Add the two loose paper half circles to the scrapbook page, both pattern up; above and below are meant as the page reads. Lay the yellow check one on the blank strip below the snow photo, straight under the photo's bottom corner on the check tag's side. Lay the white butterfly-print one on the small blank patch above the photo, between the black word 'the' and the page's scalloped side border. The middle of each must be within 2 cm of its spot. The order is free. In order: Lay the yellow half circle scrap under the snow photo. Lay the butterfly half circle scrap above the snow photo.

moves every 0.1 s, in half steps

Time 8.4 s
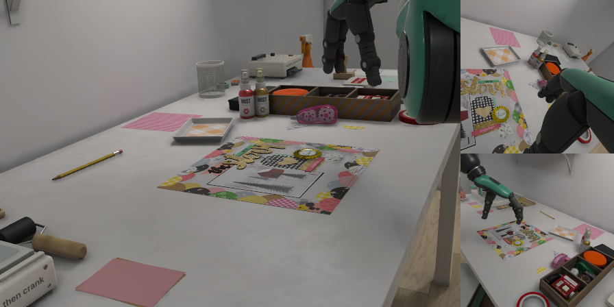C518 R550538473500600500472500596119t521486652i530630654m506630655

hold
Ri499500500m500498500
Ri497500500m500476498
Ri494500500m501446482
Ri493500499m502434454
Rm502452449
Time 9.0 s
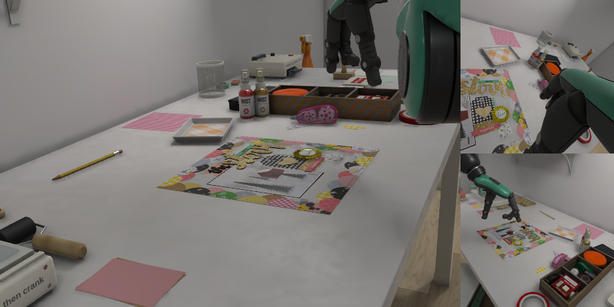C518 R550538473500600500472500596089t521486652i523627654m507565622

Rm502479463
hold
Rm500498492
Ri499499500m500500494
R500502502t500506501i499494500
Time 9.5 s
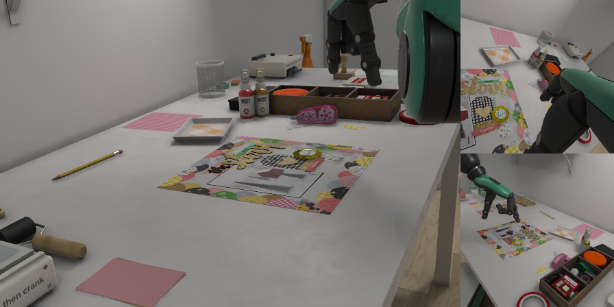C518 R550538473500600500472500596081t521486652i522623655m508554594

R502504508t500511501i500489500
R504506514500502498500t500513501i500492499
R506510516502504496500t500513500
R506512520502504496500t500512500i500494499
R506516526502504496500t500511499i500489495
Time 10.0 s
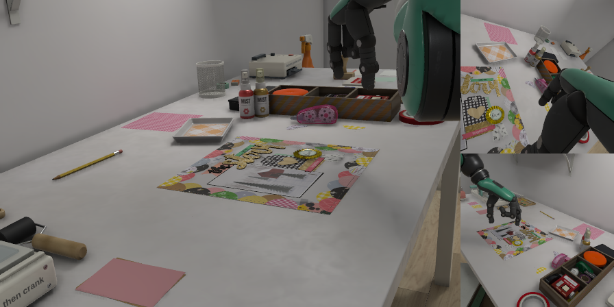C518 R552541478503600501474500597055t522506653i522609654m508554593

R508520532504506494500t501511495i501488491
R510522534504506494500t501512487i502488484
R512522538504508492500t502511483i503489485
R512524542504508492500t501507486i502490490
R512526542504510490500t501509492i502491497
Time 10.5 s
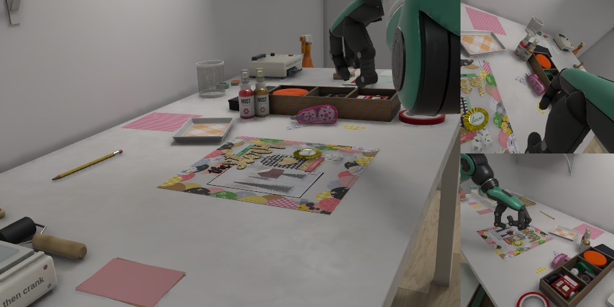C518 R555547487509600503480499598029t524523636i525590636m508554593

R512526542504510490500t500505497i500497500
R512526542504510490500t500508499i500497500
R512526542506510490500t500498501i500498499
R510524542506510488500t501505498i502490497m500500497
R510526542504510488500t500503499i500499500m500500501
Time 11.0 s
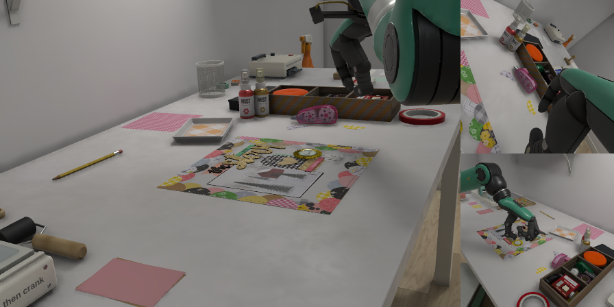C518 R559555500520598504491497600016t524530633i526580634m508554591

R510526542504510488500t500503500i500501501m500500501
R510528542504510490500t500501500
R508528542504510490500
R508528542502510490500i500501500
R508526540502508490500
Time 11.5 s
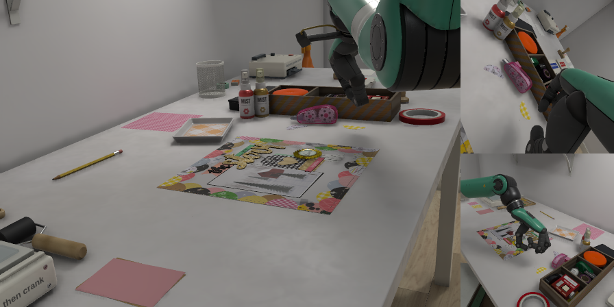C518 R562563512530595504500496600016t524533633i526583635m508554593

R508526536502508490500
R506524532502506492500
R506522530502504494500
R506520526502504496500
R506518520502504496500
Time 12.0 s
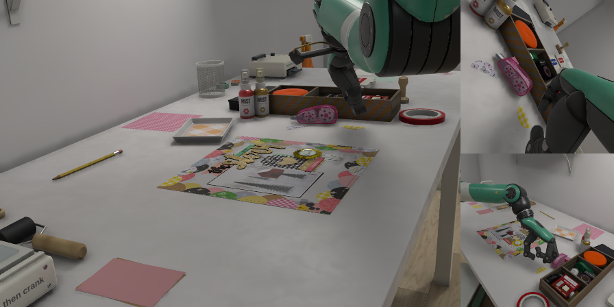C518 R565569521536593503506495600016t524533633i526584635m508554593

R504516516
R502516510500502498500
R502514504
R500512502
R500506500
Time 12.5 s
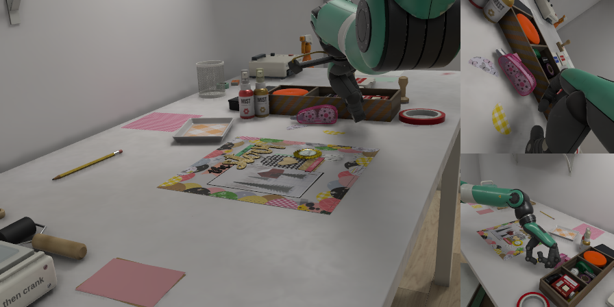C518 R565573523538593502507495600016t524533633i526584635m508554593

R500502500
hold
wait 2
R496498498500504502500
R494498496500508506500
R492498494500512512500
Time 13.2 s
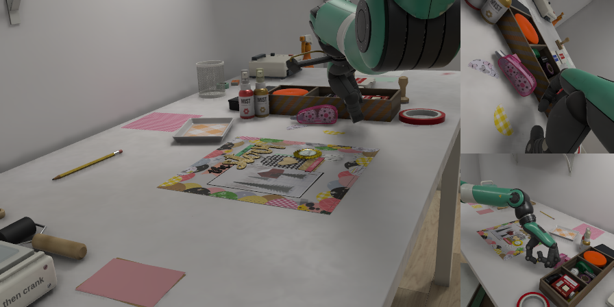C518 R564573522534594501511495599016t524533633i526584635m508554593

R490500492502518516500
R488500490502524520500
R486502490502526522500
R486502492504526524500
R484502492506526524500
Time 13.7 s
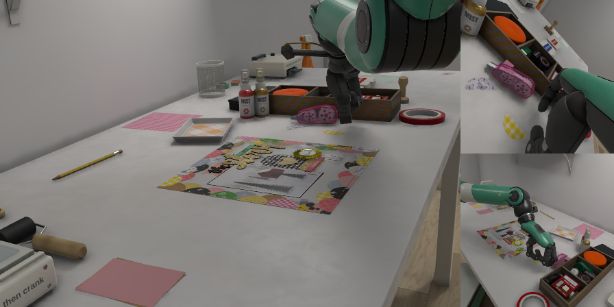C518 R560574520516599498532496595016t524533633i526584635m508554593

R484502492506526522500
R484502492506524522500
R482500494508524522500
R482500494510526522500
R482500494510524520500
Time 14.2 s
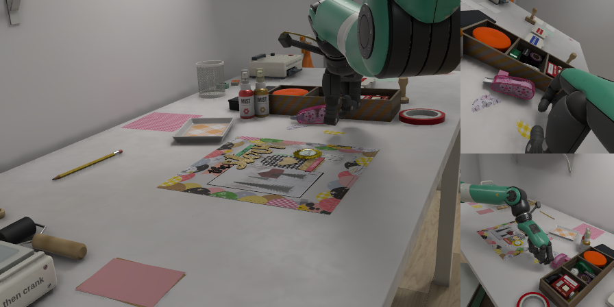C518 R554574518493600506557499582016t524533633i526584635m508554593

R484500492510522518500
R486500492510520516500
R490500494508516512500
R492500496506510508500
R494502496504506506500
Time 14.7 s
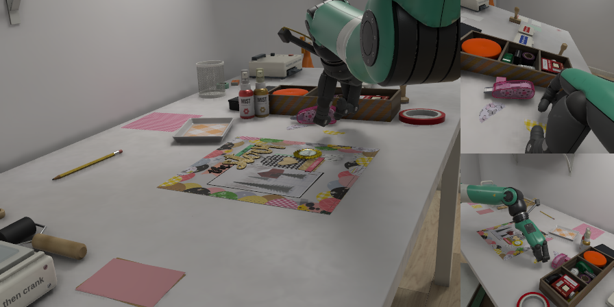C518 R550574517483597516569501573016t524533633i526584635m508554593

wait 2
R500500500
hold
R500502500
R500510500
R498518500500498502500
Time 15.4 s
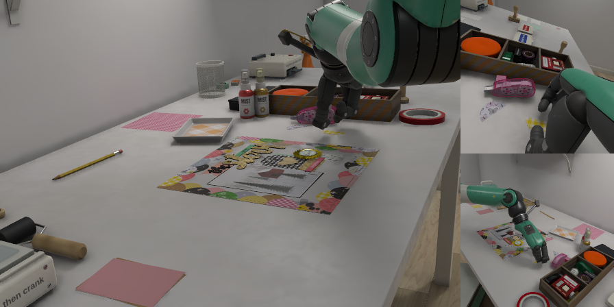C518 R550576517482597516569501572016t524533633i526584635m508554593

R498520502
R500518500
R500514500
R500510500
hold
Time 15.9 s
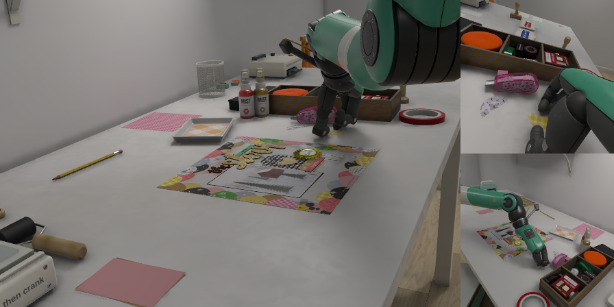C518 R549580517481597516569502573016t524533633i526584635m508554593

hold
R500502498t500502500i500498500
R500504500t500504500i500496500
Ri500496501
Rt500503501i500496501
R500502498i501496501
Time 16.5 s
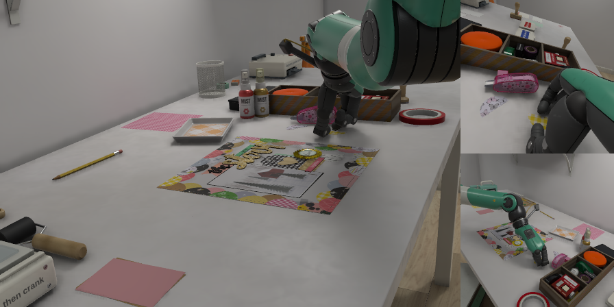C518 R550580517481597516569501573009t524537633i526579635m508554593

Rt500502500i501495500
Rt500502500i501495500
Rt500498500i499500500
R500502498t500500499i500499499m500500498
R500492498500498500500m500500496
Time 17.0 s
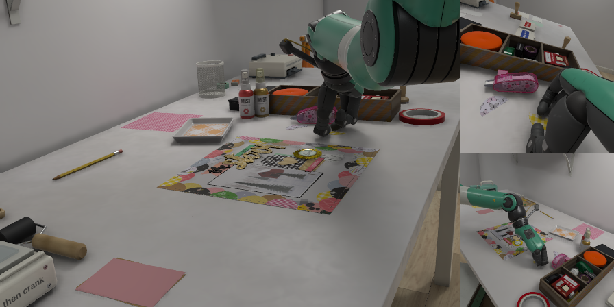C518 R550580517481597516568502573008t525537633i527576635m508554592

R500478498500496500500i500498500
R498472492500490500500t500501500i500498500m500500497
R496472482500482500500m500500498
R494478470500478500500t500502500m500500498
R492484460500474500500i501497499
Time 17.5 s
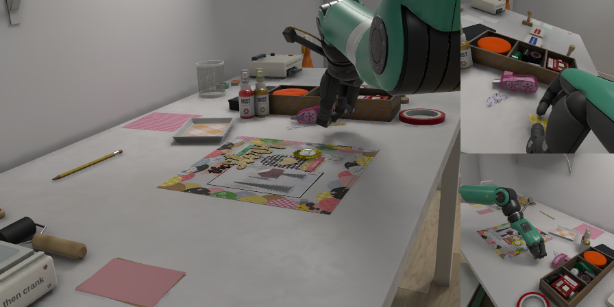C518 R548573511479597513557501582008t525537633i526575636m508555587

R489490454500468500500
R491494452500466500500
R491498454500466502500
R490500456498464502500
R490500456498464500500
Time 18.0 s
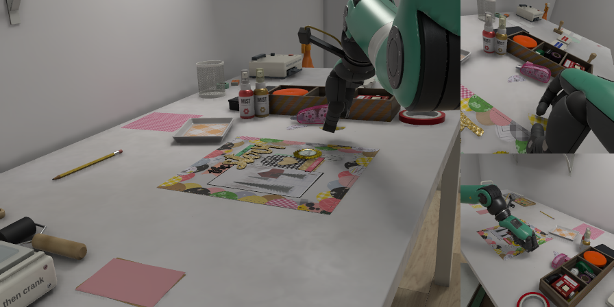C518 R546572499476597506530501595008t524536633i527575636m508554587

R492500458500466500500
R492500458500466502500
R492498460500464502500
R492500460498464500500
R492500460498466500500
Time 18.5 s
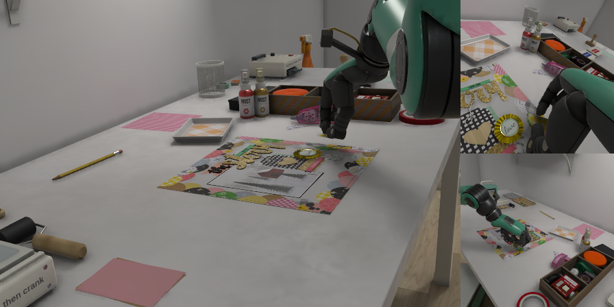C518 R543572486476597497493501600008t524536633i527575636m508554587

R492500460500466500500
R492500460500464502500
R492502460498464502500
R492500458498466500500
R490500458498466500500
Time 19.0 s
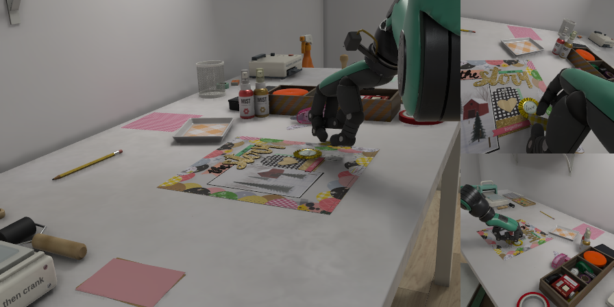C518 R540572474478597490460501592008t524536633i527575636m508554587

R490500458498464500500
R492500456498464500500
R491502454498466500500
R489504454498468500500
R490506458498470500500
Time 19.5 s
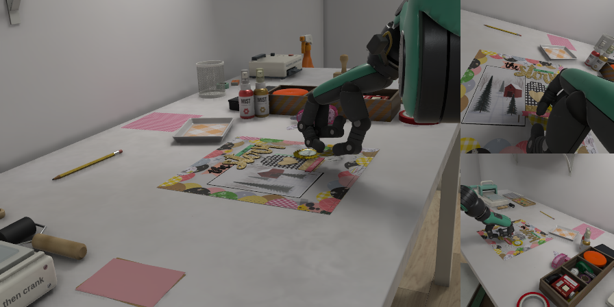C518 R538572461483597483433501574008t524536633i527575636m508554587

R492510462498474500500
R494514466498478500500
R496518474498482500500
R496520482498484500500
R498522492498490500500
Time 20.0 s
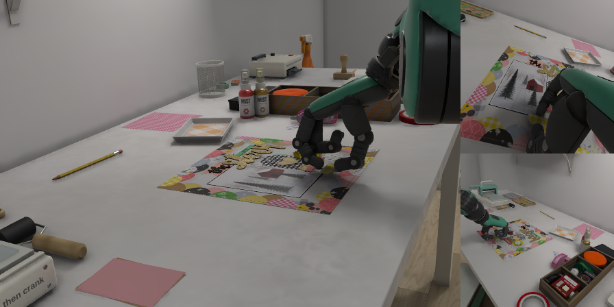C518 R536577453487597480420502560008t524536633i527575636m508554587

R500520498
R500512500
R500504500500500500500
R500500500
hold
Ri500499499
Rt500501500i500499500
Rt500499500i500501500
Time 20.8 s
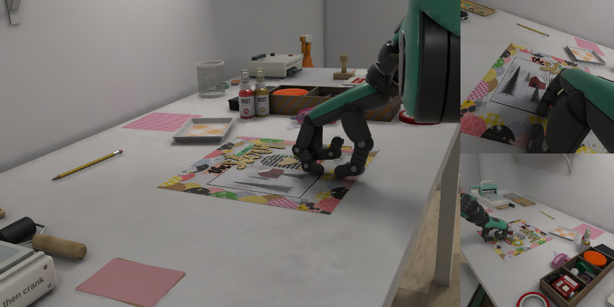C518 R536579453487597479420502559008t524536633i527575636m508554587

Rt500498500
Rt500497500i500503500
Rt500497500i500503500
hold
Rt500498500
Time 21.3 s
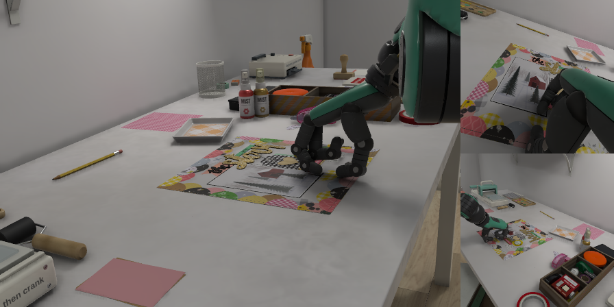C518 R536579453487597479420502559013t525533633i527578636m508554587

R500498500t500496500i499504500
R500484502502498500500t500494501i499506500m500500503
R500470508504498498500t500498500m500500504
R498462530508500494500t500502500m500500505
R499462556514498490500
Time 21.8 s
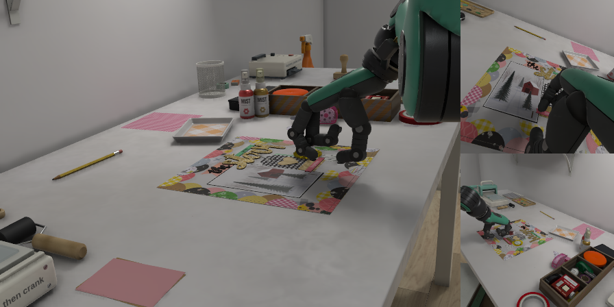C518 R536573458490598484419502559018t524531633i526584636m508554592

R501474580518498488500
R501488592522498488500
R503494598524496486500
R503496598526496484500
R503496598528498484500
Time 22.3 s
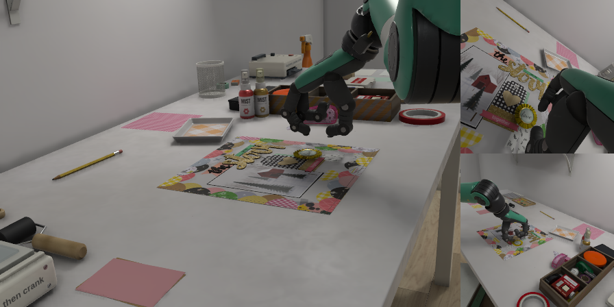C518 R537570485504600505417501556017t524532633i526584636m508554592

R501496596528498484500
R499498598530496484500
R499498598532496482500
R497498596530496482500
R497498596530496484500
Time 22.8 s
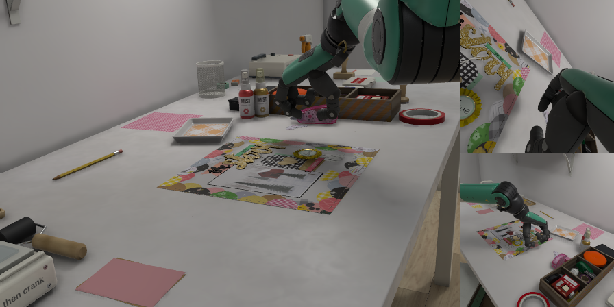C518 R538569514520593531415500553017t524532633i526584636m508554592

R497500594528496486500
R499500586524496488500
R499506574520498490500
R499512558516498492500
R500520534510498496500
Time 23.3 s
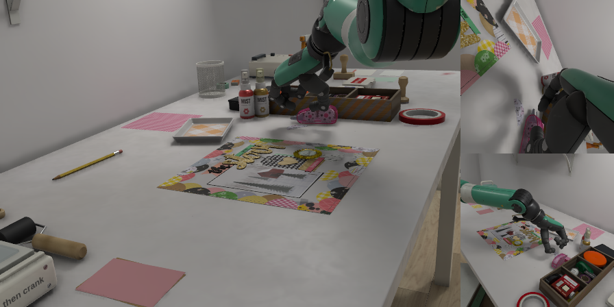C518 R537570535528584548414499551017t524532633i526584636m508554592

R502524512
R502516502
R500506500502500500500
hold
hold
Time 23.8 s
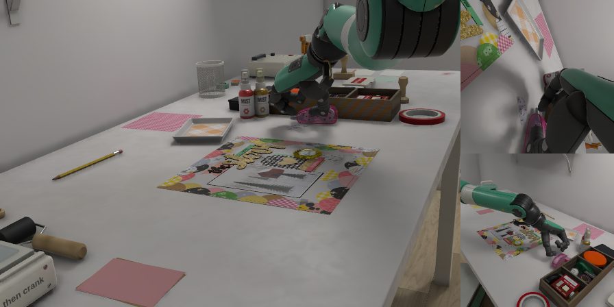C518 R538573536528583549414499551017t524532633i526584636m508554592

R502510500
R502520500
R502522498498500498500
R502518500
R500512500500500500500
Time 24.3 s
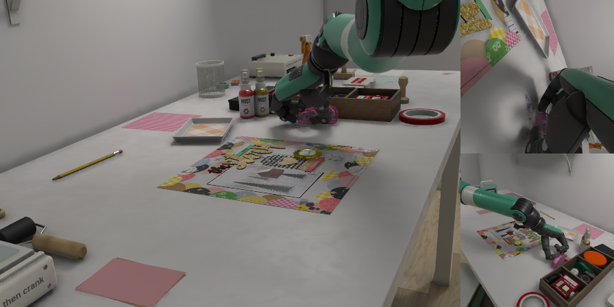C518 R538578536528583548414500551017t524532633i526584636m508554592

R500506500
R500504498
hold
Ri499500500
hold
R500500500500502500500i499500499
R500500496500510500500
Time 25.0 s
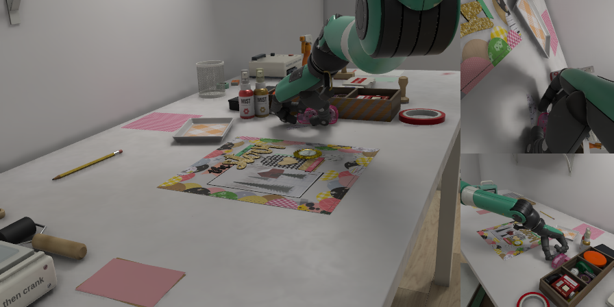C518 R538578536528583548414499551017t524532633i525584635m508554592

R498500492500518500500
R496500490500526500500
R498500488500530500500
R498500486500530500500i500500501
R496500486500532500500
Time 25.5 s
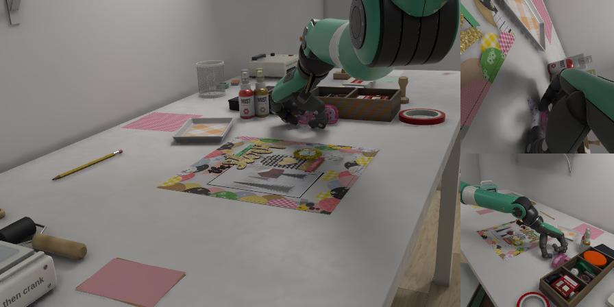C518 R538578532539583540429499571017t524532633i525585635m508554592

R494500486500534498500
R496500486500536498500
R496502486500536500500
R496502486500536500500
R496502486500536500500
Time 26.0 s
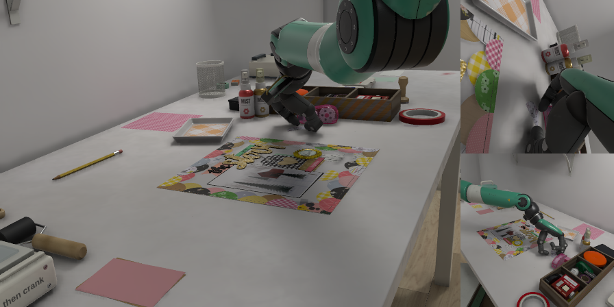C518 R537578528550583524457499590017t524532633i525585635m508554592

R496502486500534498500
R496500488500532498500
R494500490500530500500
R496500492500526500500i500500499
R496500494500522498500
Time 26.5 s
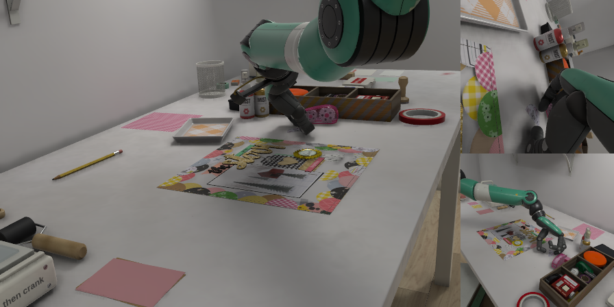C518 R536578524555583509485499599017t524532633i525585635m508554592

hold
R498498500500504500500
Ri500500501
hold
hold
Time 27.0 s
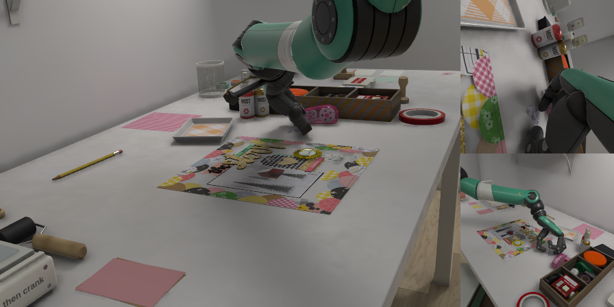C518 R536578524556583506491499600017t524532633i525585635m508554592

R500502500504504500500
R500502500506506500500t500503500i500497500
R500500498504504500500t500505500i501495500
Ri501495500
Ri501495500
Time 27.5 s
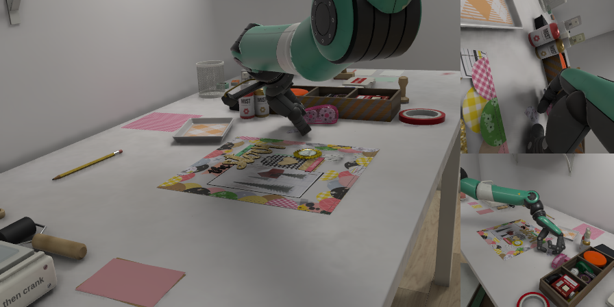C518 R536578524556583507494496600011t524536633i526581635m508554592

Ri500496500
Rt500501500
Rt500502500
Rt500501500
Rt500499500i500498500m500500499
Rt500499500m500500498
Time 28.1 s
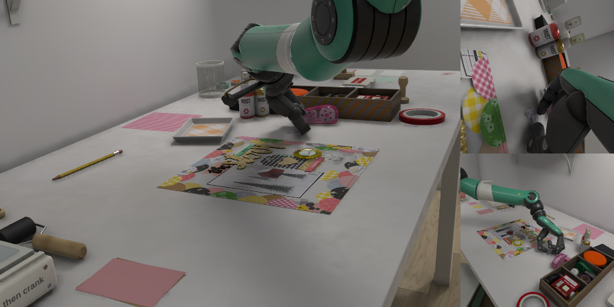C518 R536578524556583507494496600007t524538633i526577635m508554592

hold
Rt500501500m500500498
hold
hold
R500494500
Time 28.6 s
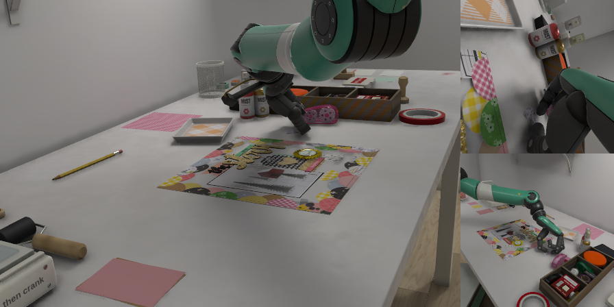C518 R536578524556583507494496600006t524538633i526575635m509554590

R500486500
R500480500
R498480498
R498488498
hold
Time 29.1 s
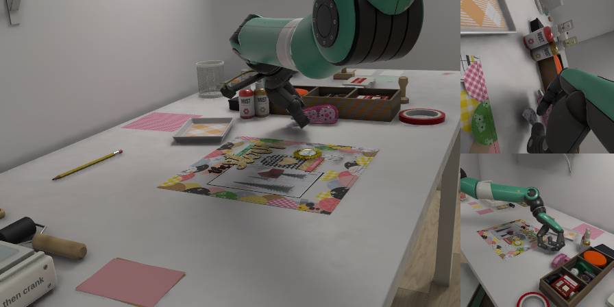C518 R536574523556583507494496600006t524538633i526575636m509554590

hold
R496488496500498500500
R492480488500494500500
R480482474500490500500
R468488460500486500500
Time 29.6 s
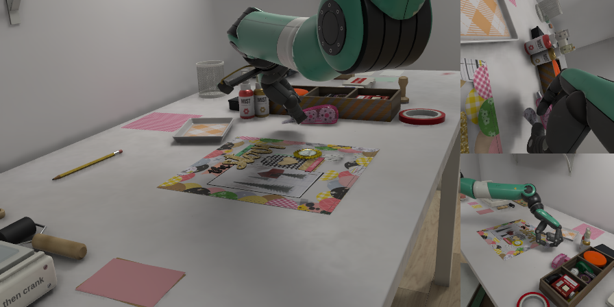C518 R532571519555583510488496599006t524538633i526575636m509554590

R457494446500480500500
R449500435500474500500
R443500429500470500500
R439500427500466500500
R441500427500464500500
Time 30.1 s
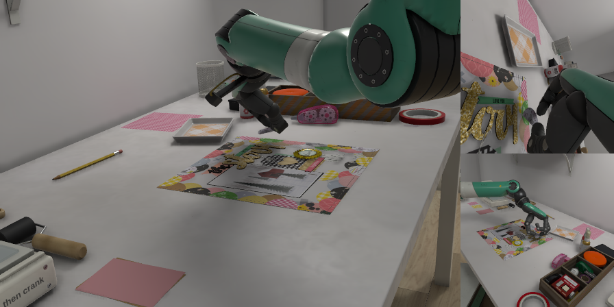C518 R517570501551582526461495592006t524538633i526575636m509554590

R443502429498464500500
R443502431498466500500
R441500431500466502500
R441500429500464502500
R443502429498464500500
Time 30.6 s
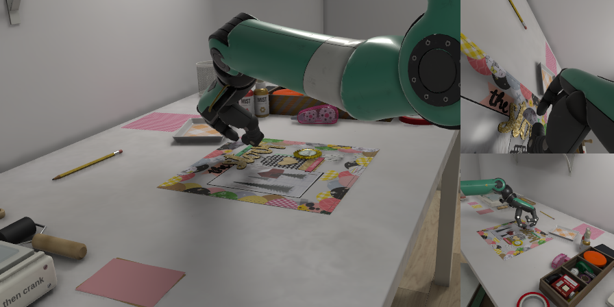C518 R500570482539582541432495574006t524538633i526575636m509554590

R443502429498468500500
R445502433500470502500
R451508441500474502500
R457514448498480502500
R468522462498484500500
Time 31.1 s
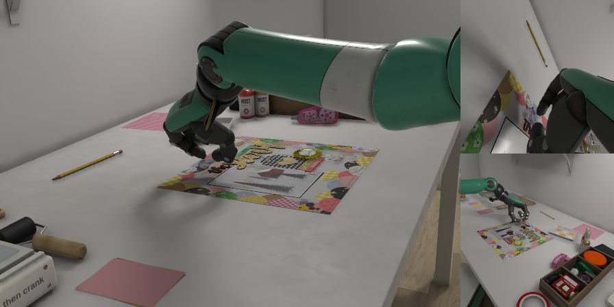C518 R487571467529582549418495556006t524538633i526575636m509554590

R478528474498488500500
R488528488500492502500
R496524496
hold
R500504500
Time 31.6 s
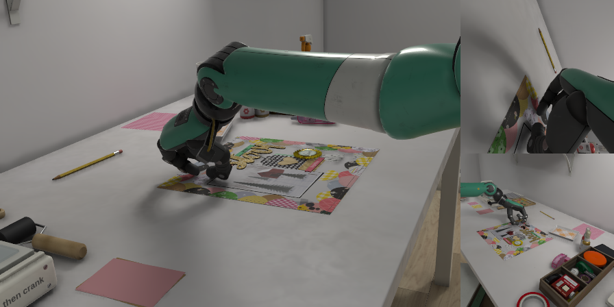C518 R484578463525582551414495551006t524538633i526575635m509554590

R500500500t500502500i500501500m500500503
hold
hold
Rm500500501
hold
Rt500497500i500503500
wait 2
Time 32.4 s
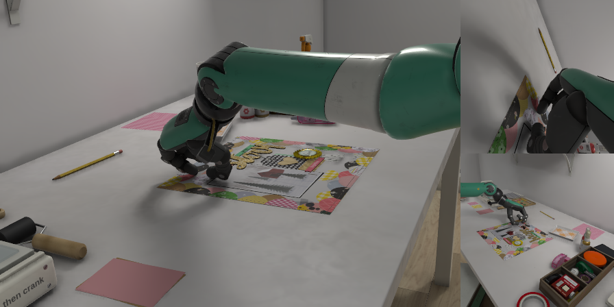C518 R484578463525582551414495551009t524537633i526579636m509554593

hold
R500496500t500498500i499502500
R500486500
R502472498498502500500t500498500i499503500
R504460496494510504500t500492502i499507500
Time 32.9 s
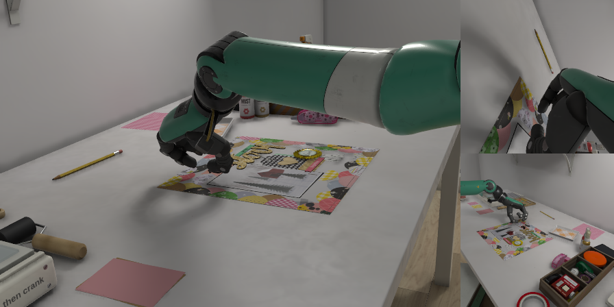C518 R484573463526583549415495553013t524535633i526582636m509554593

R506452494490518506500t500489502i498512500
R510450488488522508500t498485509i497515509
R512448484488524510500t496486514i497512514
R516450482488526512500t496491513i498507512
R516454482486526512500t498494508
